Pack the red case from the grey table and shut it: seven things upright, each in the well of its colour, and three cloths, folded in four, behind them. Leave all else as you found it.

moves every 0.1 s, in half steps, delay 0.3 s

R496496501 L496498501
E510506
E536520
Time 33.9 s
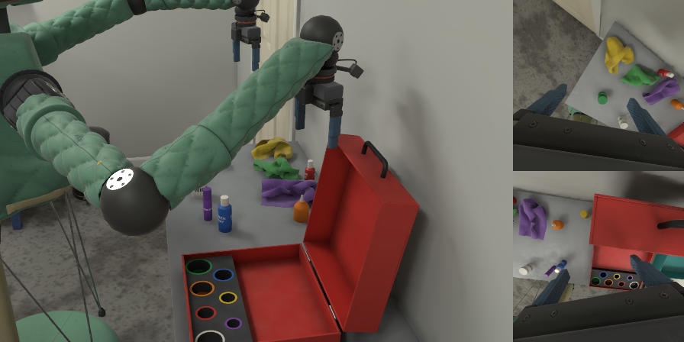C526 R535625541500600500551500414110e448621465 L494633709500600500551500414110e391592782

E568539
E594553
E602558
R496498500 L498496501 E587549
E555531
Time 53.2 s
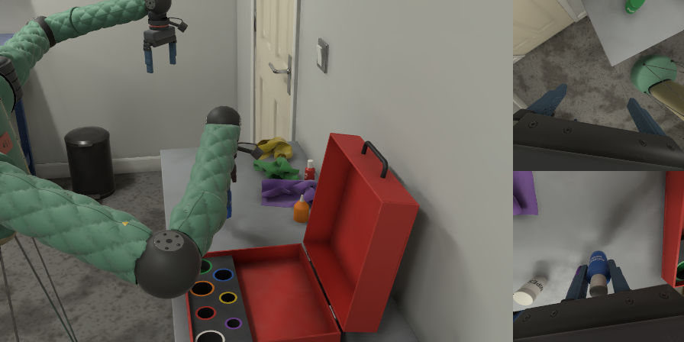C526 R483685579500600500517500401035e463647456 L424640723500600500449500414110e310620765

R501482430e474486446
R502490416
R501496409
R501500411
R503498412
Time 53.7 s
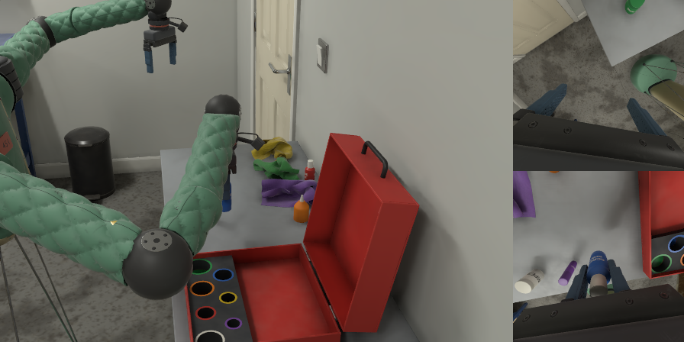C526 R483676568500600500517500401035e459642446 L424640723500600500449500414110e310620765

R503496410
R501498409
R501498409
R503498412
R503498414
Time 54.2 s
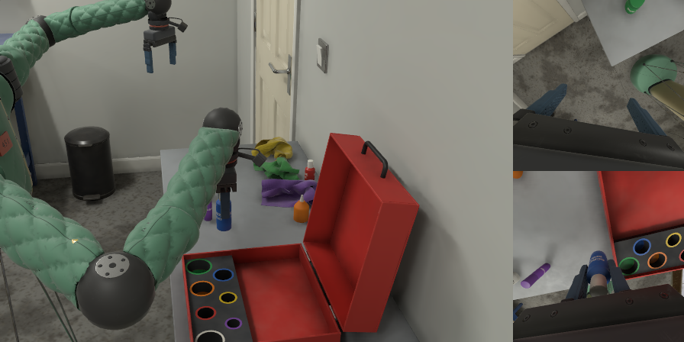C526 R484676545500600500517500401035e446640426 L424640723500600500449500414110e309620765

R501502426
R501506442e467492470
R501516462
R501524478
R499532490
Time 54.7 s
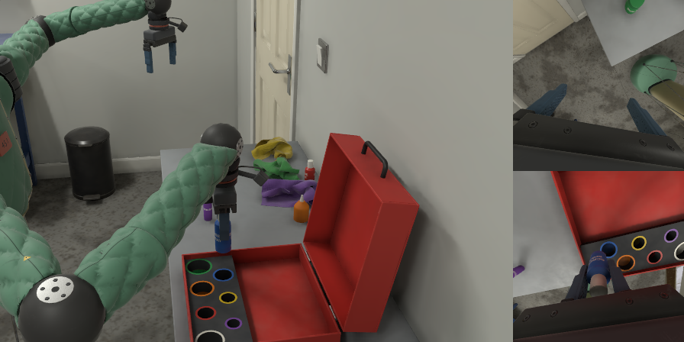C526 R485677523500600500517500401035e431638410 L423640723500600500449500414110e309620765

R499536496
R498530498
R498518498
hold
R498500498
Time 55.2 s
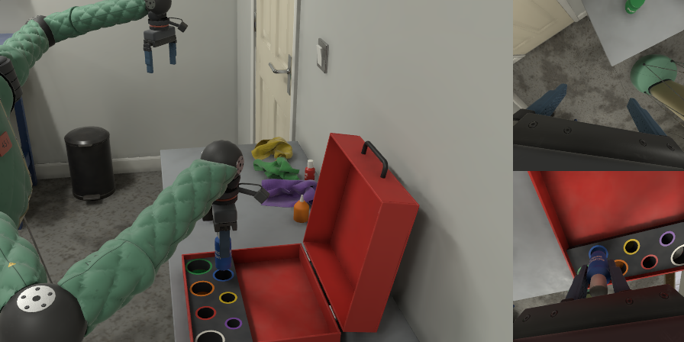C526 R485684518500600500517500401035e426639406 L424640723500600500449500414110e310620765

R498498498
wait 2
R498500498
R498504498
R498510498
R498514498
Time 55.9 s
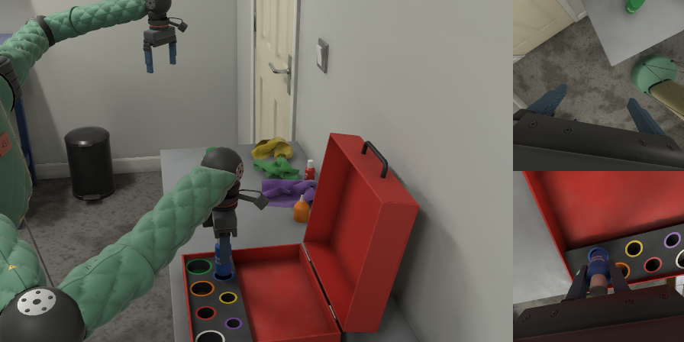C526 R485687518500600500517500401035e426640406 L424640723500600500449500414110e310620765

R498516498
R498516498
R498516498
R498516498
R498516498
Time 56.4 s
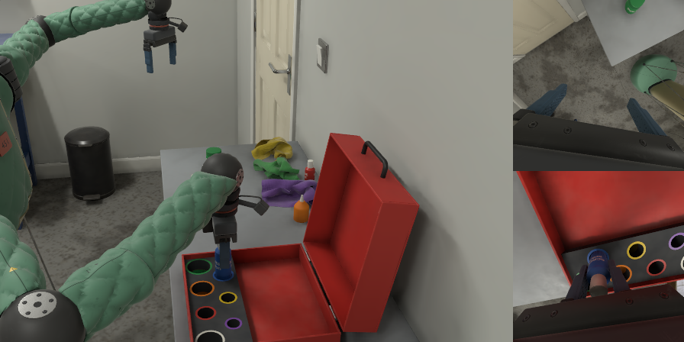C526 R485691517500600500517500401035e426641406 L424640723500600500449500414110e310620765

R498516498
R498510498
R498506498
hold
hold
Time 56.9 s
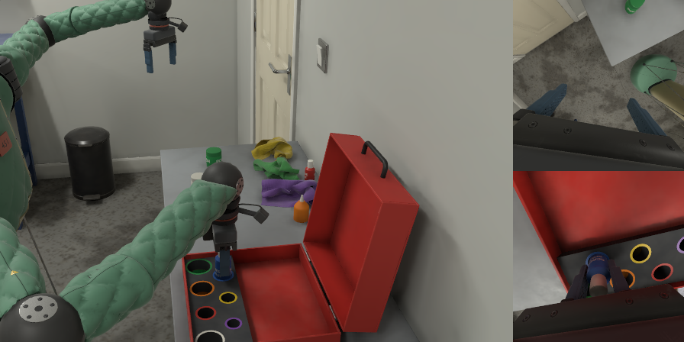C526 R485696517500600500517500401035e425643406 L424640723500600500449500414110e310620765

R498502500500500500515
hold
hold
hold
hold
hold
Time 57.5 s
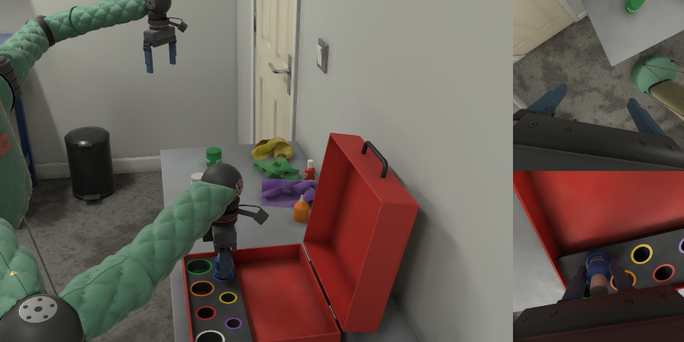C526 R485696518500600500517500401050e425644406 L424640723500600500449500414110e310620765

R498490498
R500480498
R500466498
R498452498
R498440498e510478503
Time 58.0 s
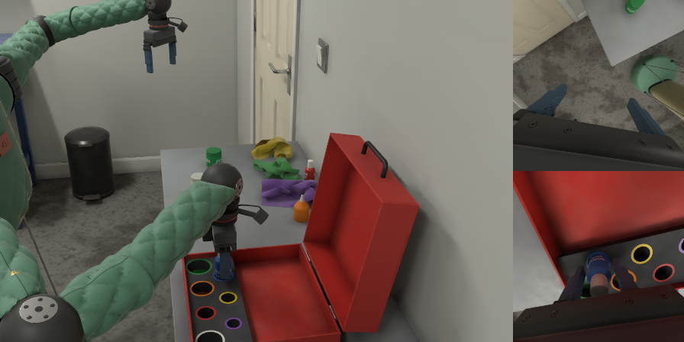C526 R485695518500600500517500401050e425643406 L423640723500600500449500414110e310620765

R498434498
R498432502
R495442511
R492460533
R487476555
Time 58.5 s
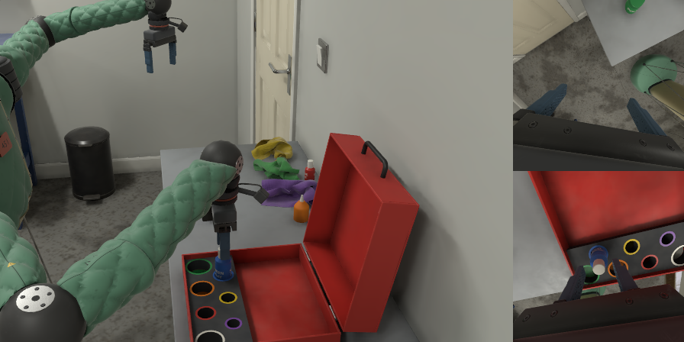C526 R485681518500600500517500401050e426639406 L423640723500600500449500414110e310620765

R483490572
R482496582
R481500586e560510566
R479500588e560510570
R479500586e558508572
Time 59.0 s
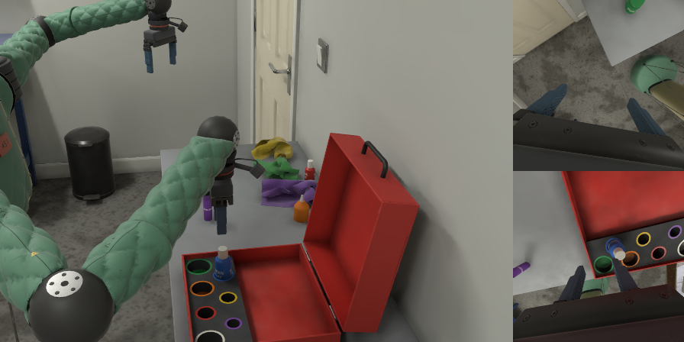C526 R482674531500600500517500401050e435637414 L424640723500600500449500414110e310620765

R479500588502500500497
R481498586
R479498588
R481500588
R481500586
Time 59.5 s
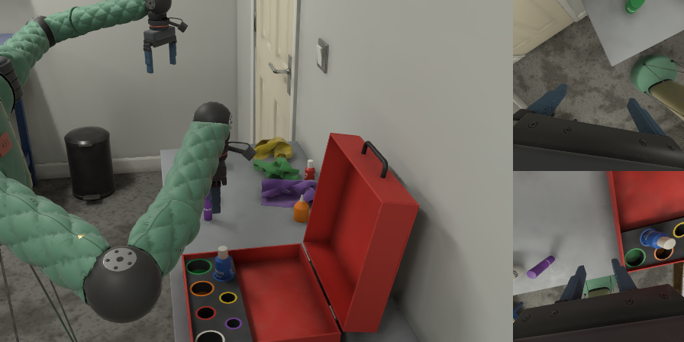C526 R478675554500600500517500401047e449639431 L424640723500600500449500414110e310620765

R479500586
R479500586
R482500580
R483504570
R488516547
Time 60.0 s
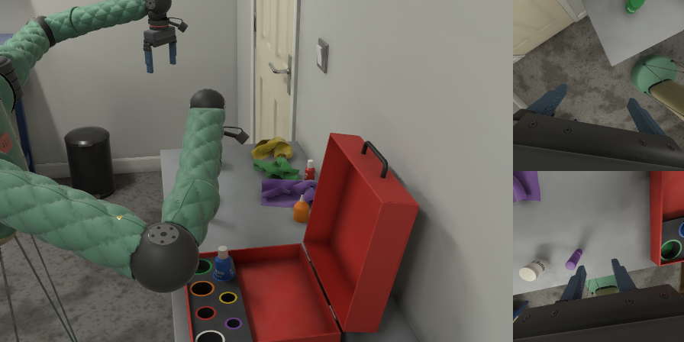C526 R473675578500600500517500401047e462642452 L424640723500600500449500414110e310620765

R493528523
R495526505
R498518498
hold
R498500498
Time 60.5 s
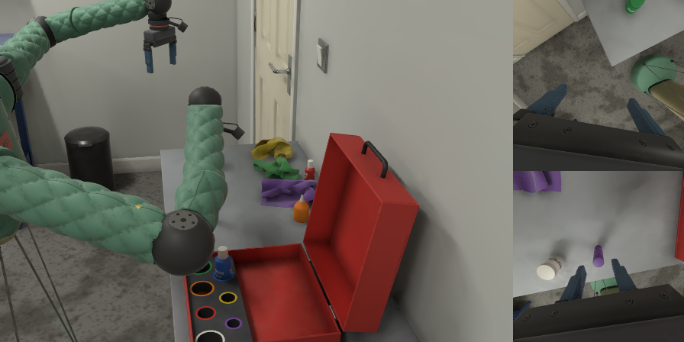C526 R470680592500600500517500401047e468644467 L424640723500600500449500414110e310620765

hold
hold
R498506498
R498516498
R498532498
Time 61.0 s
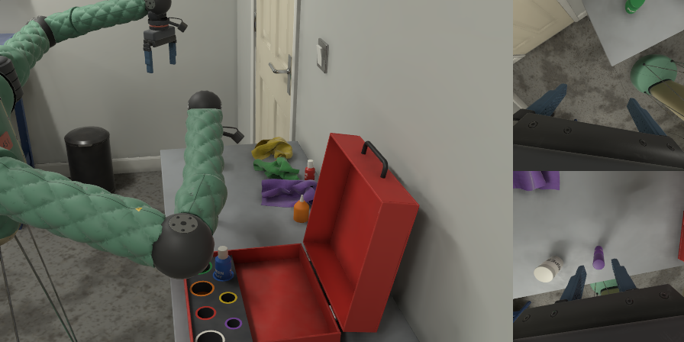C526 R470681592500600500517500401047e467646467 L423640723500600500449500414110e310620765

R498544498
R498550498
R498548498
R498536498
R498522498
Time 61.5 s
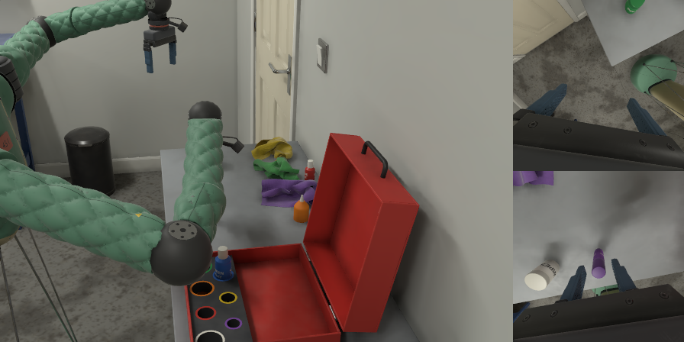C526 R470690592500600500517500401047e466649467 L424640723500600500449500414110e310620765

R498508498
hold
hold
hold
R498498498500500500496
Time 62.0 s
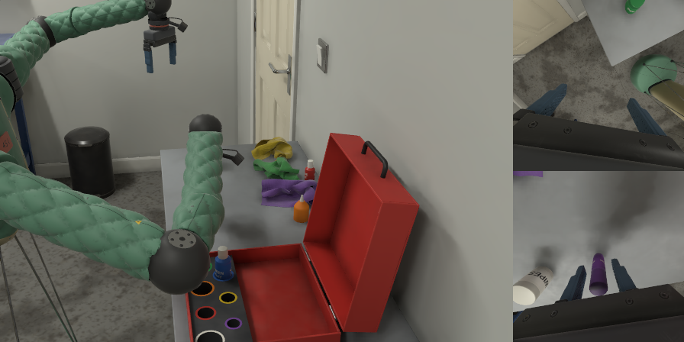C526 R470697592500600500517500401047e465654466 L423640723500600500449500414110e310620765

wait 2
R500496498500500500496
hold
R498496500500500500496
hold
R498498498500500498496
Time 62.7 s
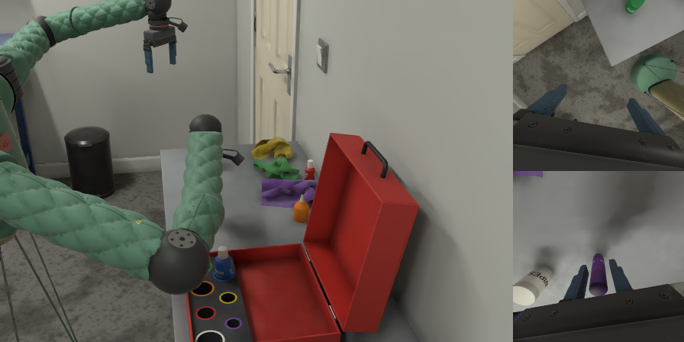C526 R470697592500600500517500401039e465654466 L424640723500600500449500414110e310620765

hold
R498498498500500500496
hold
R498496498500500500496
hold
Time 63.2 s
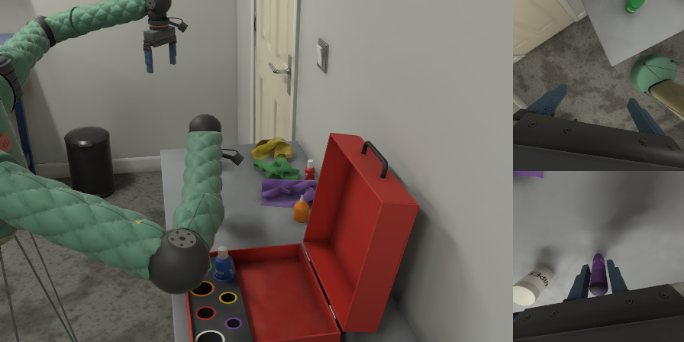C526 R470697592500600500517500401026e465654466 L424640723500600500449500414110e310620765

R498496498500500500496
R498498498
hold
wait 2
R498490496
R498480496
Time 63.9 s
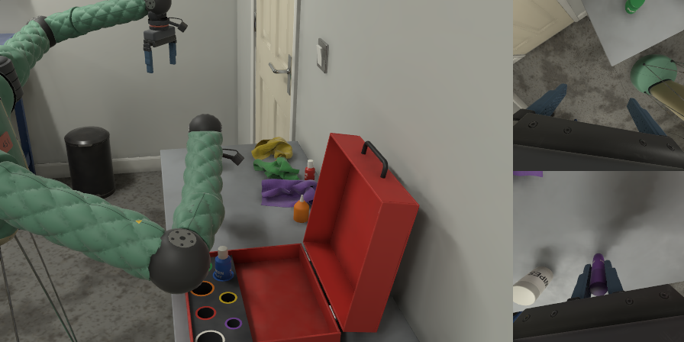C526 R470697592500600500517500401022e465654467 L424640723500600500449500414110e310620765

R499464494
R499450490
R502442482
R503442474
R507444457
R509452441
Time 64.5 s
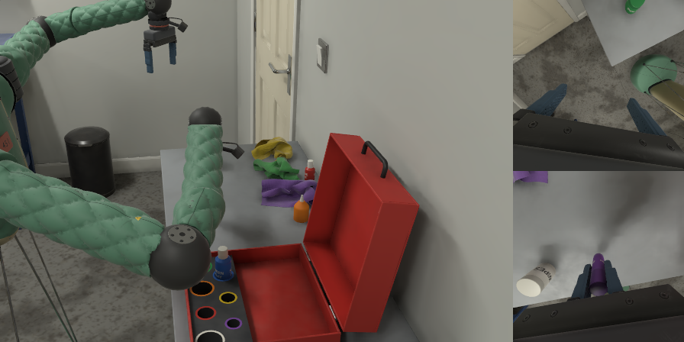C526 R470691591500600500517500401022e466650466 L424640723500600500449500414110e310620765

R513458425
R514460417
R517462413e470474432
R514464415
R515466411
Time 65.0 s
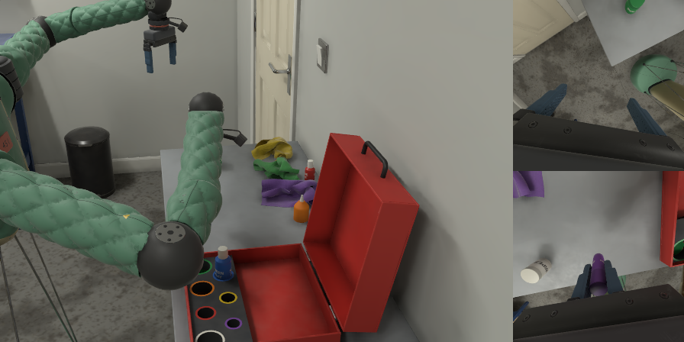C526 R473678579500600500517500401022e463643455 L424640723500600500449500414110e310620765

R515472413
R517474411
R517476409
R515482411
R515488411
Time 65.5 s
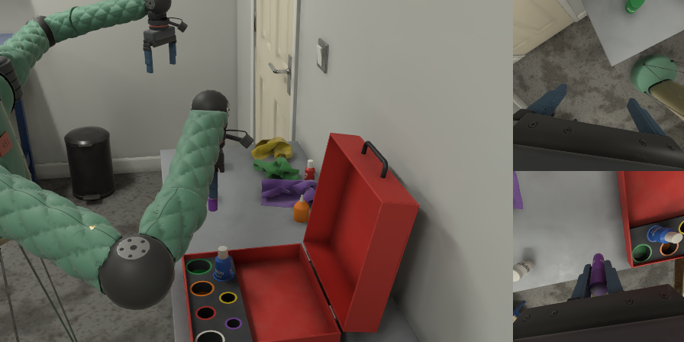C526 R477669557500600500517500401022e453638435 L423640723500600500449500414110e310620765

R515492409e449490441
R515494409e448488445
R515496407
R515498407
R516498405
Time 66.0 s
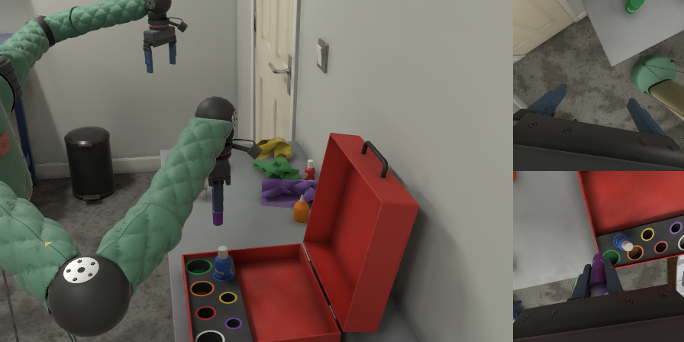C526 R482666533500600500517500401022e438635417 L424640723500600500449500414110e310620765

R515498409
R517498407
R517498407
R515498407
R515498407
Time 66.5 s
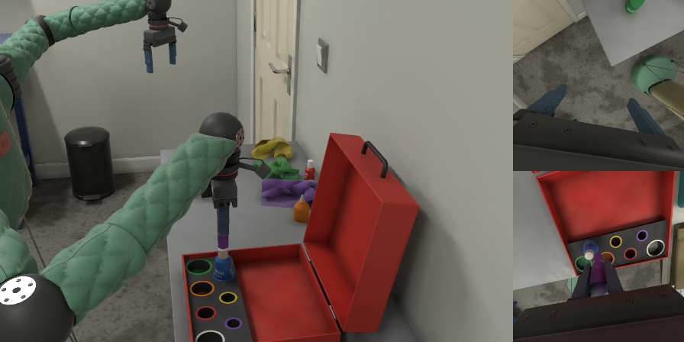C526 R486665509500600500517500401022e422632402 L423640723500600500449500414110e309619765

R514506417
R510516433
R508532451
R504546468
R502556480e489506493
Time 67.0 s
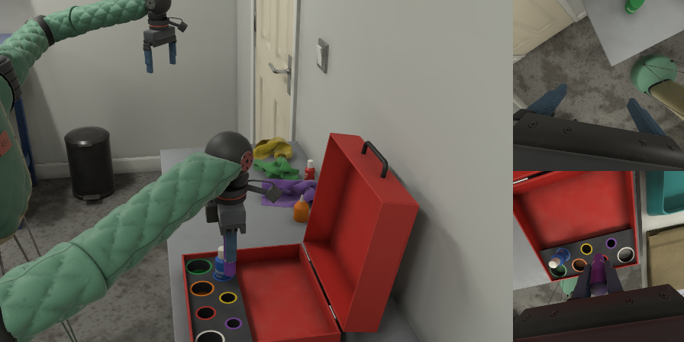C526 R490666486500600500517500401022e407630392 L423640723500600500449500414110e309619765

R499558488
R499552494
R498544496
R498530498
R498520500
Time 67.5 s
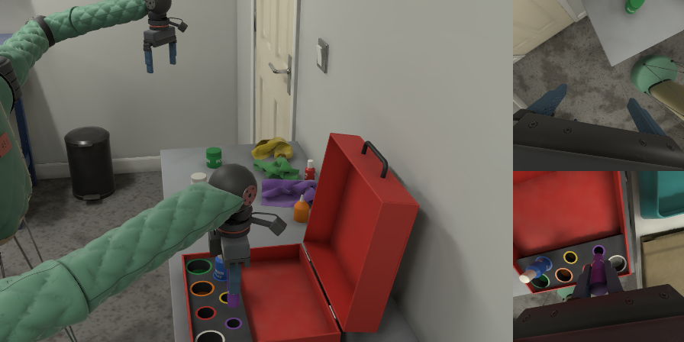C526 R492678477500600500517500401022e402631389 L424640723500600500449500414110e310620765

R498508500
hold
hold
R498500500
R498504500
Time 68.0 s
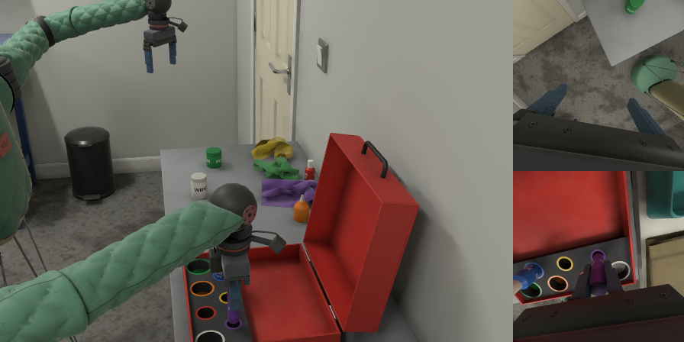C526 R492687477500600500517500401022e401633389 L424640723500600500449500414110e310620765

R498510500
R498514500
R498516500
R498516500
R498518498
R498518498
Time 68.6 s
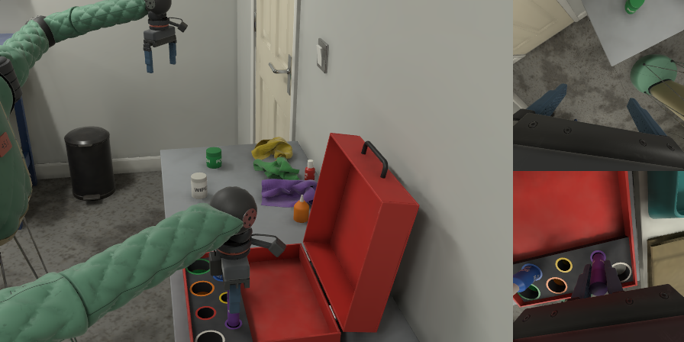C526 R492689477500600500517500401022e401634389 L424640723500600500449500414110e310620765

R498516500
R498514500
R498512500
R498506500
R498502500
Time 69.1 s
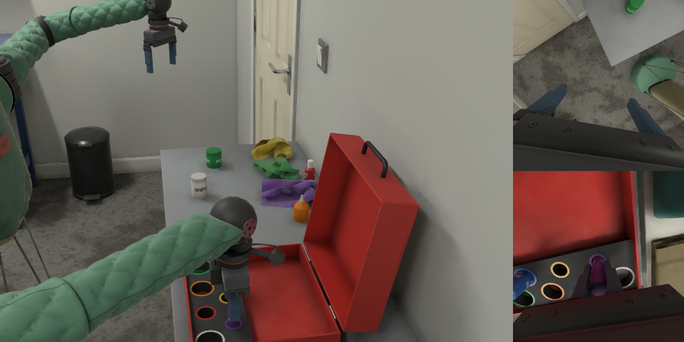C526 R492694477500600500517500401022e401635389 L424640723500600500449500414110e310620765

hold
hold
R498502500500500500515
hold
hold
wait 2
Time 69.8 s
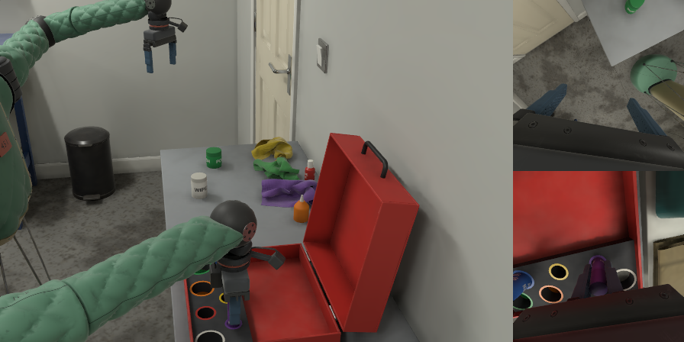C526 R492695477500600500517500401022e401635389 L424640723500600500449500414110e310620765

hold
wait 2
R498490498
R498480498
R498462500
R498448500
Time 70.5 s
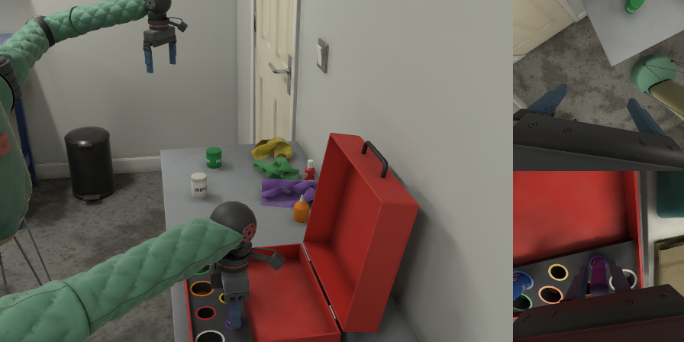C526 R492696477500600500517500401037e401635389 L423640723500600500449500414110e310620765

R498436500
R500430500
R498432504e513486506
R497440512500500500503e515486506
R492454533
